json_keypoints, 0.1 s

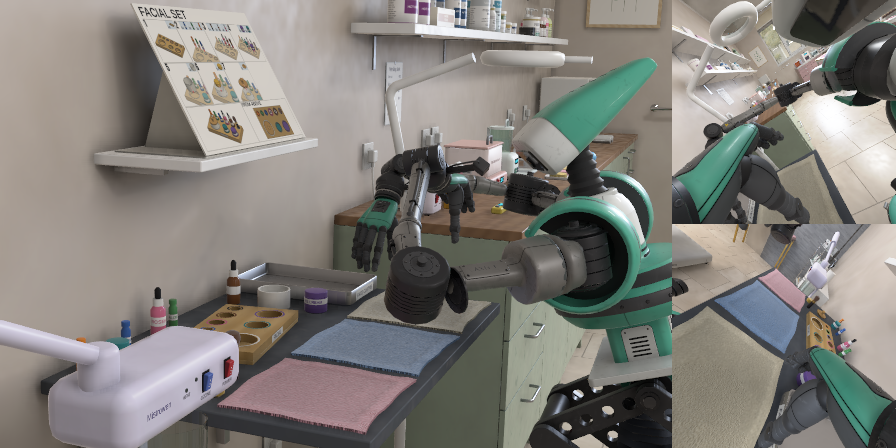R 563 -146 882, 1 0 -100, 6 100 0, 96, tips 15 -12 123, 21 106 124, 4 106 125, -13 107 122, -28 104 102. L 360 -36 1006, -12 -37 -92, 0 93 -37, 96, tips 15 12 123, 21 -106 124, 4 -106 125, -13 -107 122, -28 -104 102. Base. Camera -70 1785 1343, 35 -92 -18, -93 -36 2
{"right": {"points": [562.0, -146.5, 1002.3, 559.3, -204.1, 882.1, 566.4, -88.3, 882.4], "thumb": [15.0, -12.0, 123.1], "index": [21.1, 105.7, 124.2], "middle": [4.0, 106.3, 125.3], "ring": [-12.5, 106.7, 121.6], "little": [-28.1, 104.4, 102.2]}, "left": {"points": [374.0, 8.6, 1116.5, 360.0, 17.9, 984.3, 360.2, -89.7, 1027.7], "thumb": [15.0, 12.0, 123.1], "index": [21.1, -105.7, 124.2], "middle": [4.0, -106.2, 125.3], "ring": [-12.5, -106.9, 121.5], "little": [-28.1, -104.4, 102.2]}, "base": [0.0, 0.0, 0.000]}

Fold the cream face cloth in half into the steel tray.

{"right": {"points": [561.8, -146.5, 1001.8, 559.1, -204.0, 881.6, 566.1, -88.2, 882.0], "thumb": [14.9, -12.0, 123.1]}, "left": {"points": [371.0, -13.8, 1098.4, 361.9, 11.3, 967.9, 359.9, -100.7, 998.0]}, "base": [0.0, 0.1, 0.000]}
